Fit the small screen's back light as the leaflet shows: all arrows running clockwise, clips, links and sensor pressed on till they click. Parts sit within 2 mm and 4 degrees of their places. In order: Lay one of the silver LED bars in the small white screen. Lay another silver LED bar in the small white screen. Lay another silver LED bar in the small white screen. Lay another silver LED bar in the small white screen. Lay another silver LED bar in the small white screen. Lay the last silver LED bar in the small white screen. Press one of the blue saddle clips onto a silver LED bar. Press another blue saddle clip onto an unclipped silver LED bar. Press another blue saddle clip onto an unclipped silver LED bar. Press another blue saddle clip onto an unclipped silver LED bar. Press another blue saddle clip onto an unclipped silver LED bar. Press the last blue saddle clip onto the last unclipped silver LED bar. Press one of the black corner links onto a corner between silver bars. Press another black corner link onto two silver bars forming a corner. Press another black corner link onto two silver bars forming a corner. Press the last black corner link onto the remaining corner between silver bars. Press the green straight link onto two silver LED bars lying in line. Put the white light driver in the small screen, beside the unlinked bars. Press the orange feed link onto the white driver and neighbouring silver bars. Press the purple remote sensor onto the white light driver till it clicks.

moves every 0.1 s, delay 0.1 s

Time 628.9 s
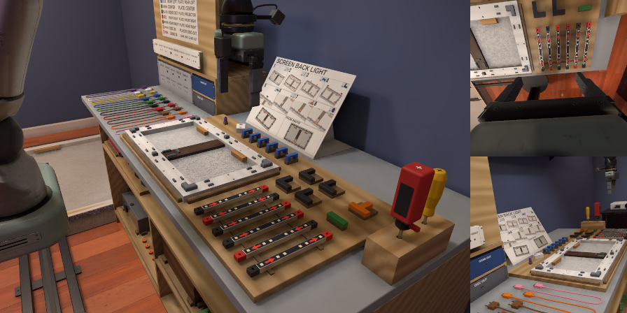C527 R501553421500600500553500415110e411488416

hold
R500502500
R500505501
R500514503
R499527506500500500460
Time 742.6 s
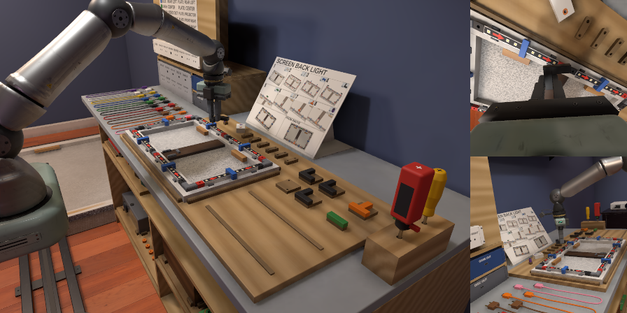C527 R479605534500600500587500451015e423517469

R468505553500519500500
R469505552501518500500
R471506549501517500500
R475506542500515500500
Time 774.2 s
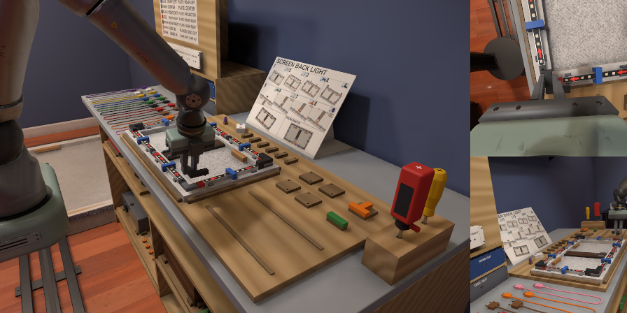C527 R468609443487596524587499549015e415491403

R497507500
R500505500
hold
hold
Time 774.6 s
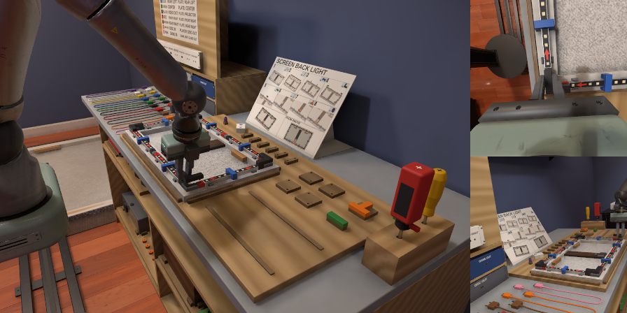C527 R465612443485596524585500553015e416491402

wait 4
R500501500
R500503500
R500504500
R500505500
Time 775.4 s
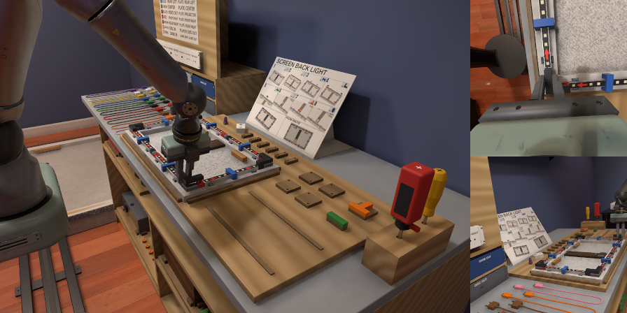C527 R465613443485596524585500553015e417492402

R500506500
R500506500
R500507500
R500508500
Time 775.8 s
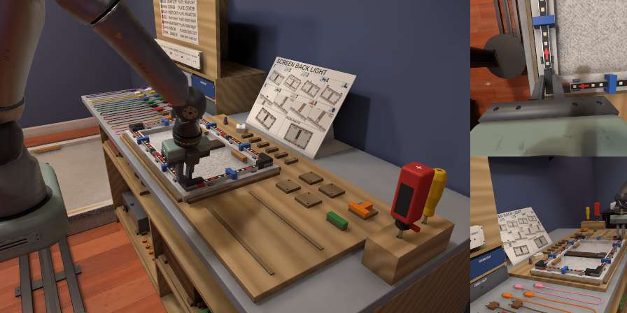C527 R465615443485596524585500553015e418493402

R500509500501499500500
hold
R500505500
R500501500
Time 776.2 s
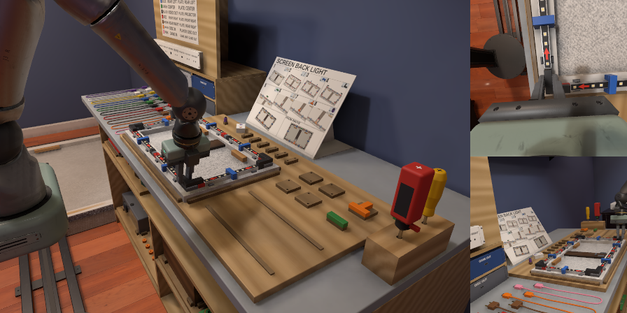C527 R465615443485596524585500553015e419493402

R500500500
hold
hold
R500500500500500500511
hold
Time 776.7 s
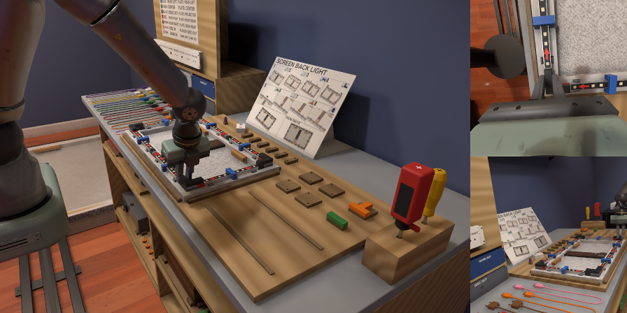C527 R465615443485596524585500553016e418493402

hold
hold
R501496499
R503489499500501500500
R511484496500505500500
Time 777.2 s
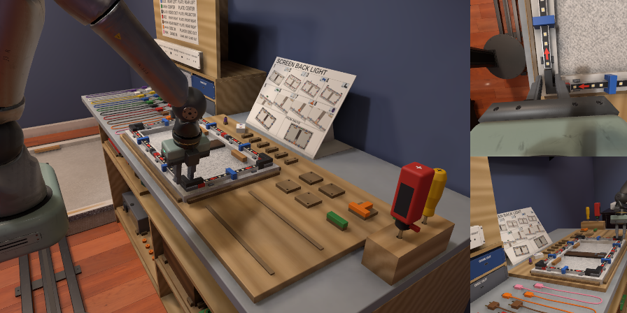C527 R465615443485596524585500553026e418493402

R524483491499512500500
R539486486498519500500
R552489482498524499500
R560492478498528499539
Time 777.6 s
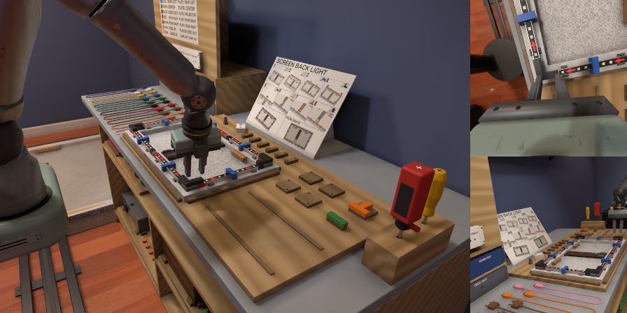C527 R476608439490596525592500538026e417492402

R562494476498530499500
R563497476497531500500
R564498476497531500500
R564500477497530500500
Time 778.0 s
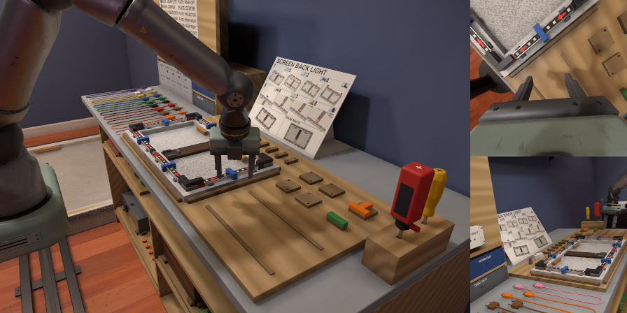C527 R503605429501597523600501494065e427499402

R563502476497531500500
R563505476498531500500
R563506475498530500500
R559508477498529501500
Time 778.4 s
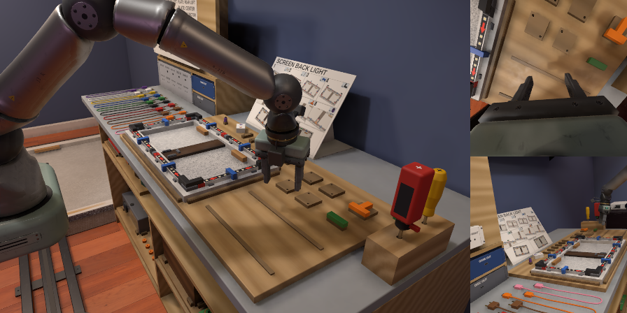C527 R530605419509598517586501450065e442512405

R553510480498526501500
R543512483498521501500
R531515488499515500500
R518515493499509500500
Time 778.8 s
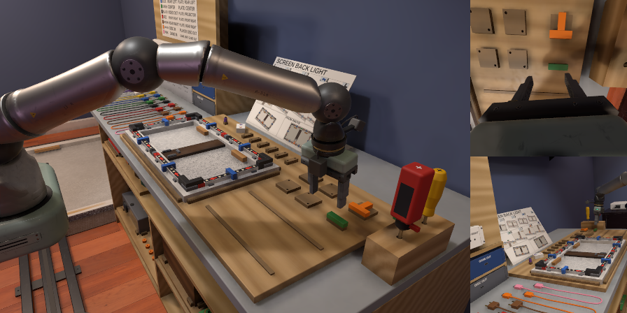C527 R553609410512599510561501421065e457537408

R508513497500504500500
R503510500
R501505500500500499500
hold
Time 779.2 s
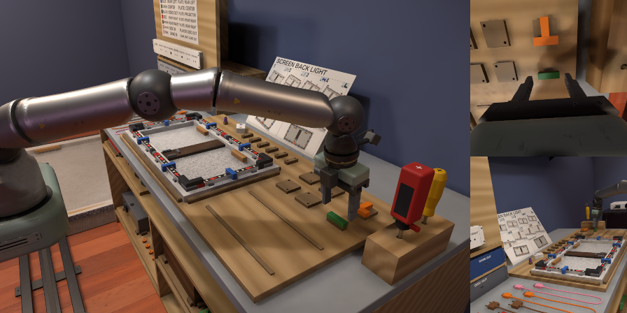C527 R558615408513599509554500416065e461548408

hold
hold
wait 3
R500503500
R500507500
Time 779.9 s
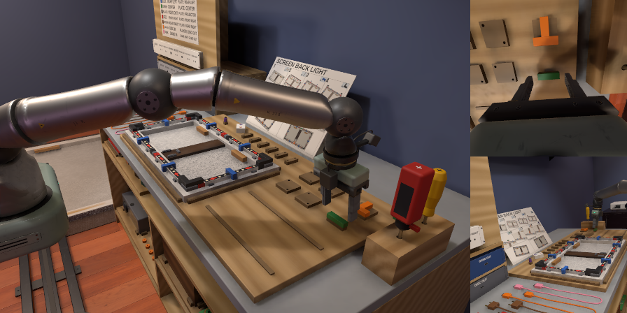C527 R558615408513599509554500416065e461548408

R501510500500501500500
R500511500
R500510500
R500508500
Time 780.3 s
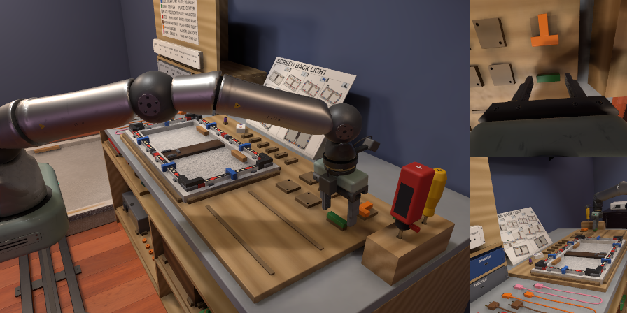C527 R558619408513599508553500415065e461549408

R500506500
hold
hold
R500500500500500500460
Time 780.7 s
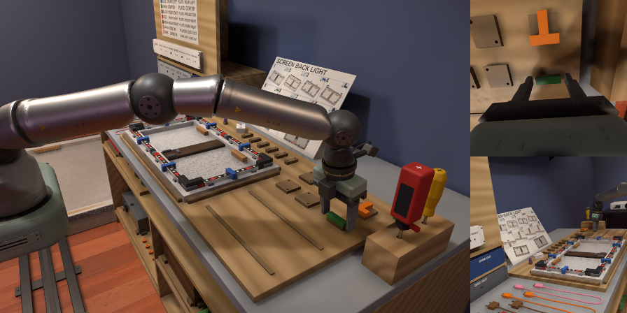C527 R558622408513599508553500415065e461550408

R500500500500500500460
R500500500500500500460
R500500500500500500490
R500500500500500500490
R500500500500500500490
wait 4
R500494501
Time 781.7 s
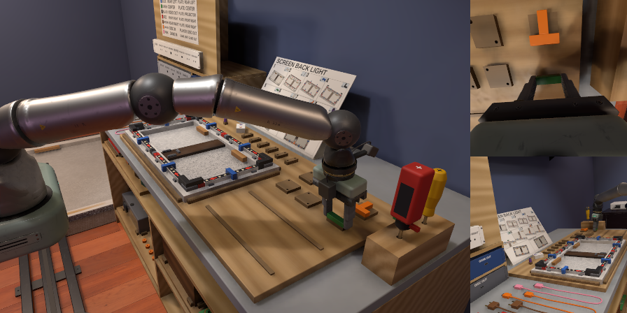C527 R558622408513599508553500415050e461550408

R499487502
R496476507
R492469514
R486472527
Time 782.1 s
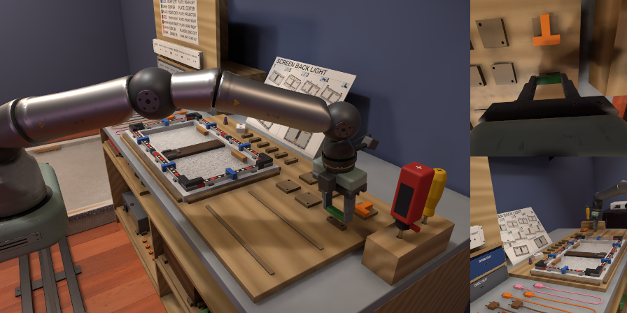C527 R558616409513599508553500415050e460546409

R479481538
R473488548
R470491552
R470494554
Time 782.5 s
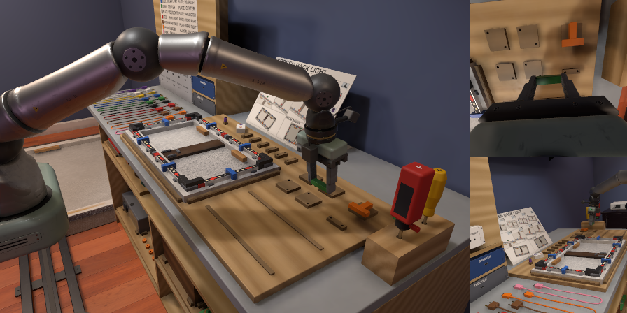C527 R549607425514599508553500415050e453528417

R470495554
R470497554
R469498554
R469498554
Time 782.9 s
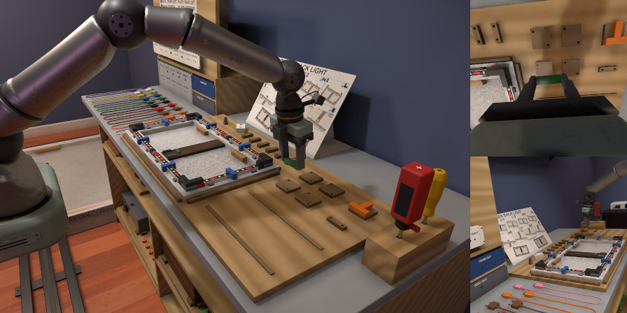C527 R535604449514599508553500415051e444516428

R470499554
R470500554
R470501554
R470501555
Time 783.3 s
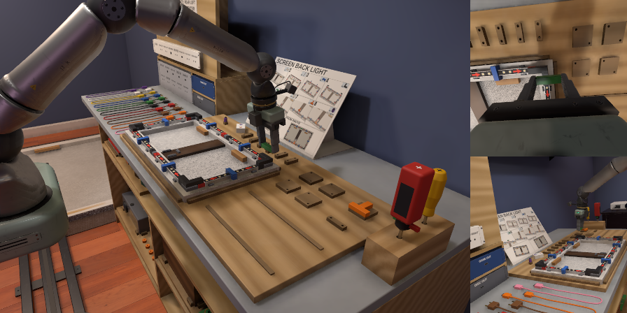C527 R522604473514599508553500415050e436510439

R470503555
R470504554
R470505553
R471506552
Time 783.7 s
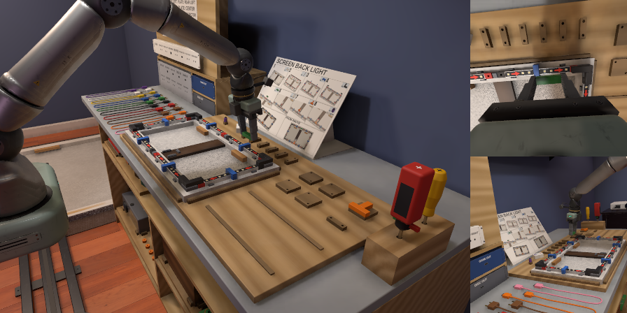C527 R508605497514599508553500415050e430509451

R473506549
R477506542
R481506534
R486508524
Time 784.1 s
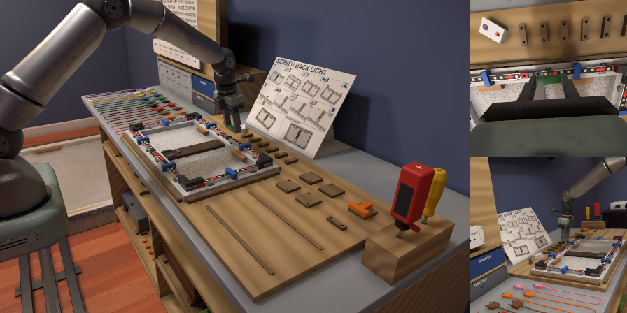C527 R496608518513599508553500415050e425511461

R491509516
R496508508
R498507503
R500505500
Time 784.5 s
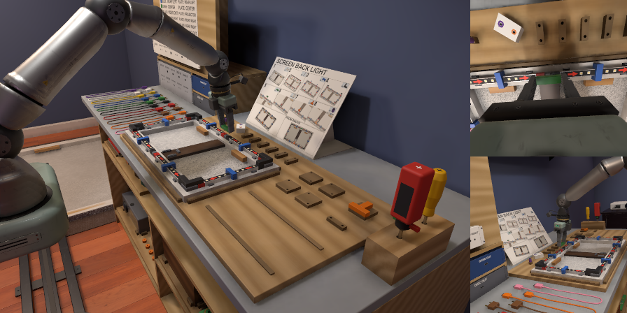C527 R492611526513599508553500415050e423514466

R500503500
hold
hold
hold
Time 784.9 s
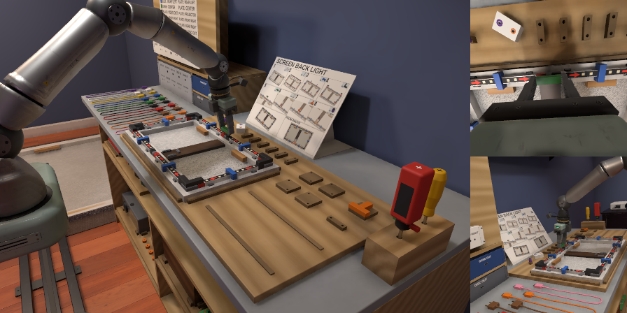C527 R492613526513599508553500415050e424515466

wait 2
R500501500
R500502500
R500504500
R500505500
R500506500
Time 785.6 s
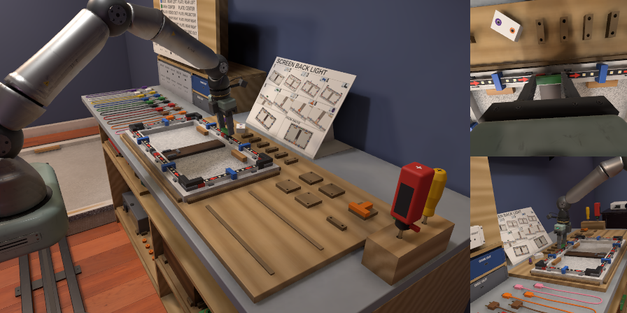C527 R492614526513599508553500415050e424515467

R500506500
R500508500
R500511500
R500513500
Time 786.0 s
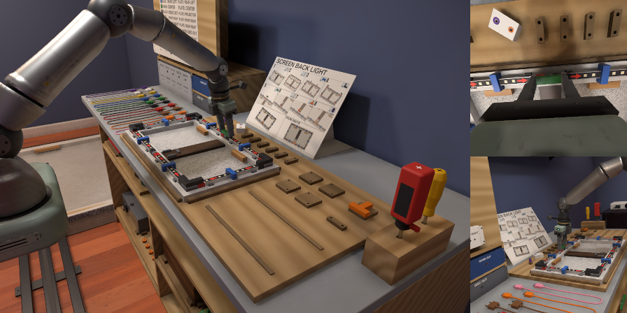C527 R492616526514599509553500415050e424516467

hold
R501507500
R501501500
R500500500
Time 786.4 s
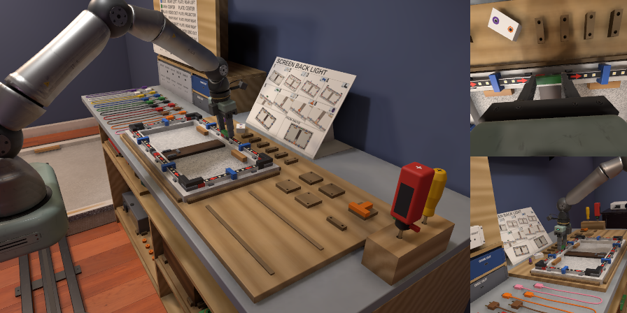C527 R492616526513599508553500415050e425516467

hold
hold
R500500500500500500511
hold
hold
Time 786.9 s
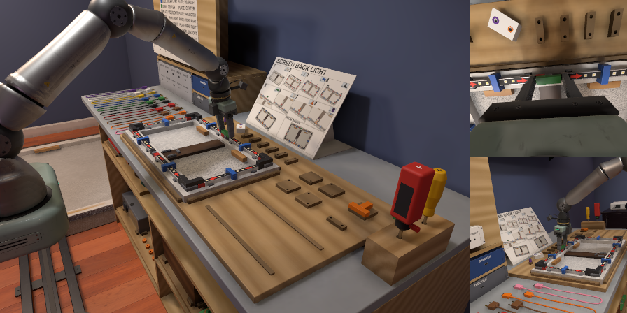C527 R492616526513599508553500415061e424516467

hold
R501497500
R501492500
R502488504501497499500
R503488509501493499500
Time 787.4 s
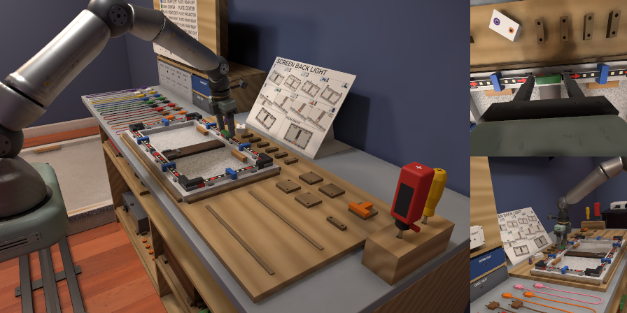C527 R492614526513599508553500415061e424515467

R507491517501485498500
R512494526503477497500
R515497534504470496500
R517499538505466496500
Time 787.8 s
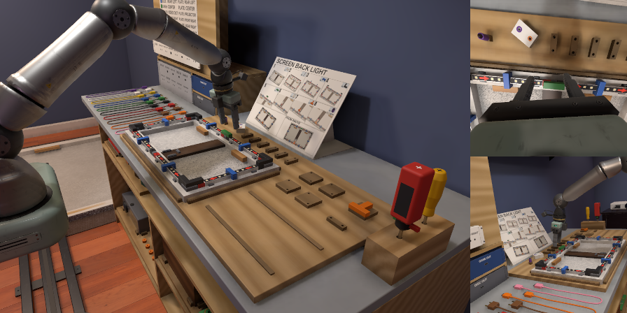C527 R495610533514598514571500430061e427518466

R516501539506465497487
R515502537506467498500
R512506531505473498500
R509510523504480499500
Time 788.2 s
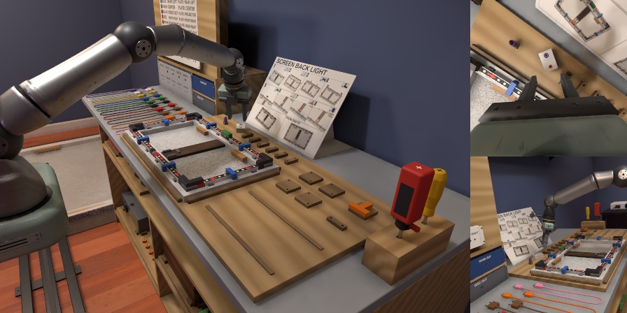C527 R502610550507596527597500474048e437534469

R506511514503487499500
R503510507502494500500
R501506503501498500500
R500504501
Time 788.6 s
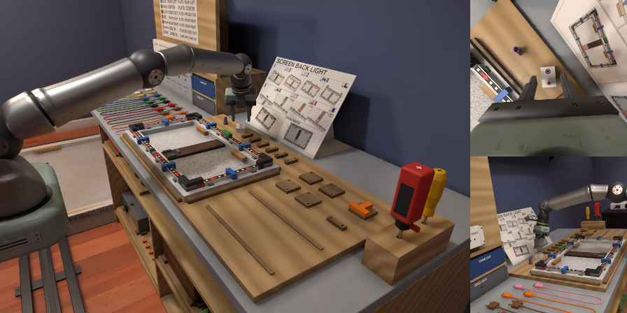C527 R504614557501595532600500495048e441549473

R500502501
hold
R500501500
hold
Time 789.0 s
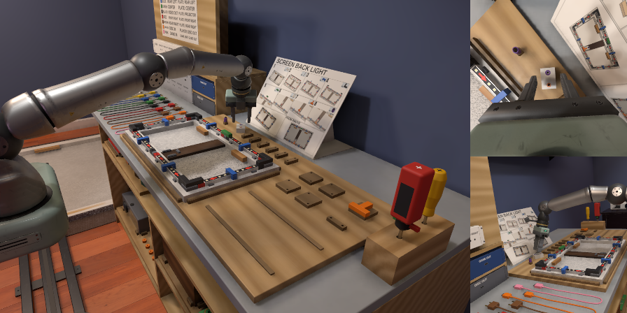C527 R505615557501595533600500495048e441550474

hold
hold
R500503500
R499506500
R499509500
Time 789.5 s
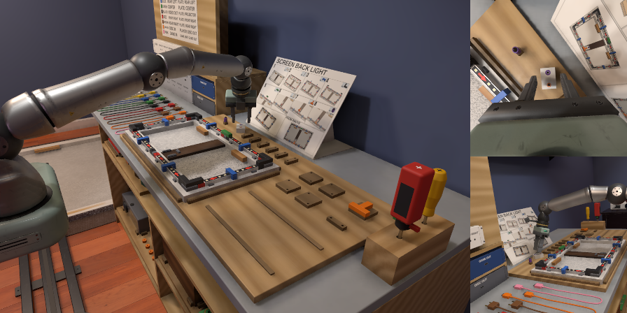C527 R505616557501595533600500495048e441550473

R500510500
R500511500
R499509500
R499505500
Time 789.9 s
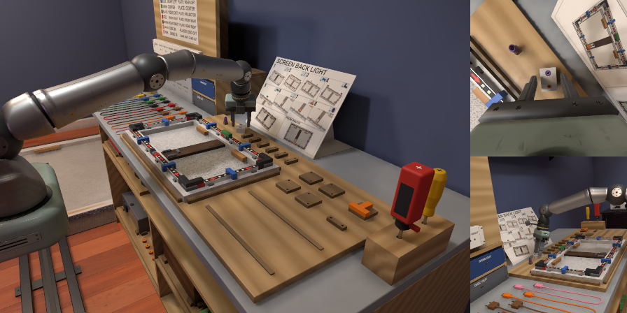C527 R504620557501595533600500495048e441551473

R500502500
hold
R500501500500500500460
R500500500500500500460
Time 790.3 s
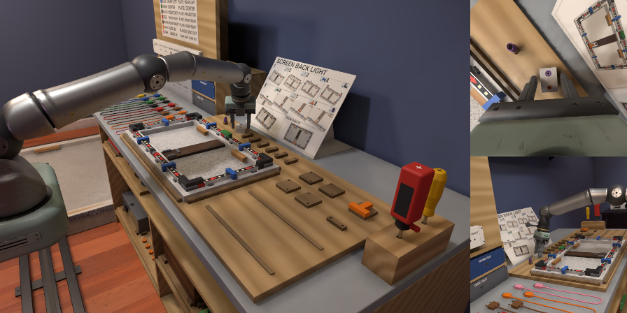C527 R504622557501595533600500495048e441552473

R500500500500500500464
hold
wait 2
R499494499
R497486497500501500500
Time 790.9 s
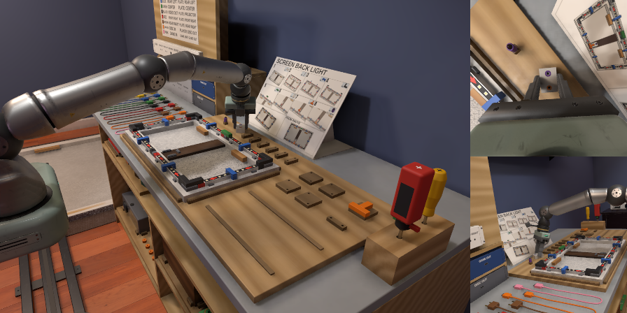C527 R504622557502595533600500495033e441552473

R491476491500504500500
R484471483500508500500
R475476474500512500500
R469486468500515500500
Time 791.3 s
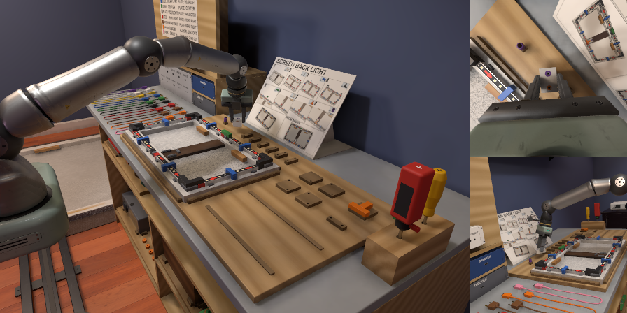C527 R500613553504594533599500489033e439536468

R463492463499517501500
R459494458499519501500
R457497456499520501500
R456499455499520501500
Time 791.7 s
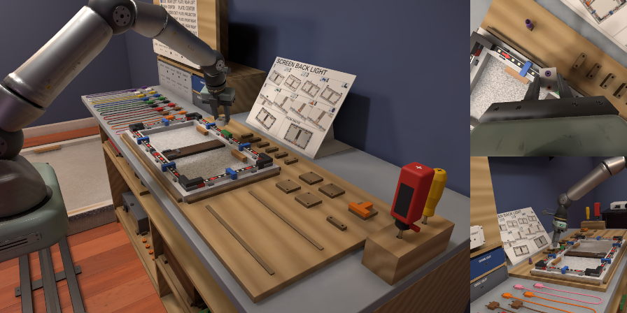C527 R485608537512594531593500464033e426510458

R456502456499520501500
R456503456499520500500
R458505457499520500500
R459506459499519501500
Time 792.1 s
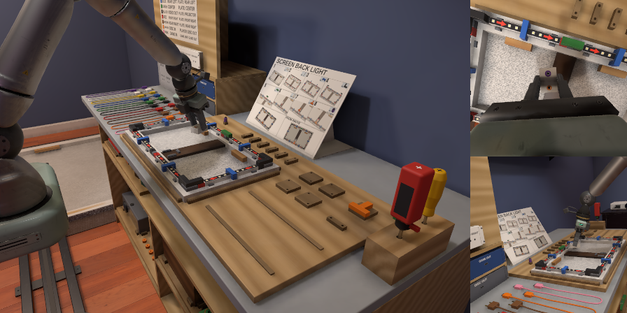C527 R466608517521594526578500437033e408494451

R464508464499517501500
R471508470499514500500
R479509478500510500500
R486510486500506500500
